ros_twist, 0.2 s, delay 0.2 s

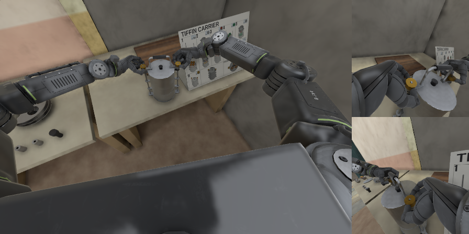R 591 -96 193, -46 70 -55, 84 55 0, 12, tips 14 21 90, 16 54 90, 5 37 60, -8 34 54, -18 33 49. L 605 48 191, -9 -83 -55, -99 10 1, 13, tips 14 -19 90, 15 -53 91, 5 -36 61, -8 -34 56, -18 -33 50. Base. Camera 119 -8 616, 45 -8 -89, -17 -98 0

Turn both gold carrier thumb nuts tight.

right_twist: {linear: {x: -0.001, y: 0.003, z: 0.001}, angular: {x: 0.00, y: 0.01, z: -0.66}}
right_gripper: {position: 0.000}
right_thumb: {thumb_x: 0.002, thumb_y: 0.006, thumb_z: -0.007}
right_index: {index_x: -0.001, index_y: -0.005, index_z: -0.004}
right_middle: {middle_x: 0.000, middle_y: 0.000, middle_z: -0.008}
right_ring: {ring_x: 0.000, ring_y: 0.000, ring_z: -0.007}
right_little: {little_x: 0.000, little_y: 0.000, little_z: 0.000}
left_twist: {linear: {x: -0.007, y: 0.000, z: -0.004}, angular: {x: 0.01, y: -0.03, z: -0.64}}
left_gripper: {position: 0.000}
left_thumb: {thumb_x: 0.002, thumb_y: -0.013, thumb_z: -0.007}
left_index: {index_x: 0.005, index_y: 0.013, index_z: -0.007}
left_middle: {middle_x: 0.000, middle_y: -0.001, middle_z: -0.006}
left_ring: {ring_x: 0.000, ring_y: 0.000, ring_z: -0.006}
left_little: {little_x: 0.004, little_y: -0.005, little_z: -0.008}
cmd_vel: {linear: {x: 0.000, y: 0.000}, angular: {z: 0.00}}
